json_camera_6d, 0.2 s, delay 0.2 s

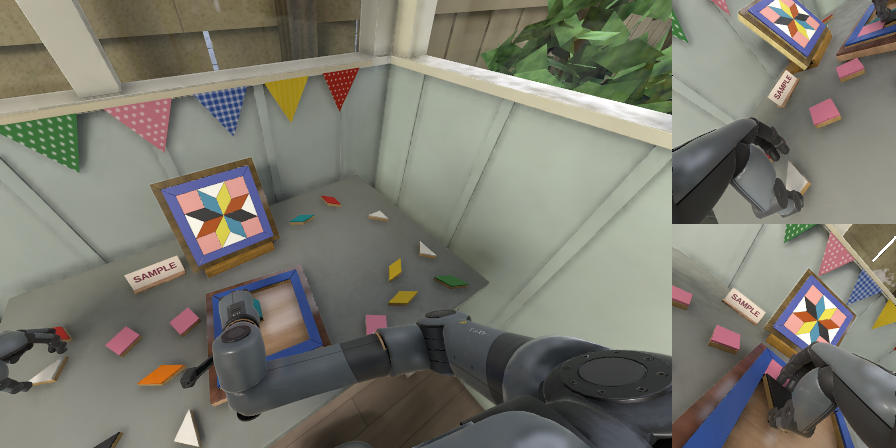R -227 223 602, -11 51 85, -40 -80 43, 32, tips 17 20 123, 26 69 124, 6 69 125, -13 42 60. L -615 295 529, 0 72 70, -10 69 -71, 54, tips 17 -11 123, 27 -82 125, 6 -82 125, -13 -40 67. Base. Camera 625, 0 -72 -69
{"right": {"position": [-0.227, 0.223, 0.602], "rotation": [-0.908, 0.298, -0.293, -0.404, -0.805, 0.435], "gripper": 0.032, "thumb": [0.017, 0.020, 0.123], "index": [0.026, 0.069, 0.124], "middle": [0.006, 0.069, 0.125], "ring": [-0.013, 0.042, 0.060]}, "left": {"position": [-0.615, 0.295, 0.529], "rotation": [0.995, 0.069, -0.075, -0.102, 0.692, -0.715], "gripper": 0.054, "thumb": [0.017, -0.011, 0.123], "index": [0.027, -0.082, 0.125], "middle": [0.006, -0.082, 0.125], "ring": [-0.013, -0.040, 0.067]}, "base": [0.000, 0.000, 0.000]}

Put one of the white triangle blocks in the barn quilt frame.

{"right": {"position": [-0.229, 0.221, 0.603], "rotation": [-0.909, 0.297, -0.293, -0.404, -0.805, 0.434], "gripper": 0.035, "thumb": [0.017, 0.019, 0.123], "index": [0.026, 0.071, 0.124], "middle": [0.006, 0.071, 0.125], "ring": [-0.013, 0.042, 0.060]}, "left": {"position": [-0.615, 0.312, 0.544], "rotation": [0.995, 0.069, -0.075, -0.102, 0.692, -0.715], "gripper": 0.035, "thumb": [0.017, -0.018, 0.123], "index": [0.026, -0.075, 0.125], "middle": [0.006, -0.074, 0.125], "ring": [-0.013, -0.040, 0.066]}, "base": [0.000, 0.000, 0.000]}
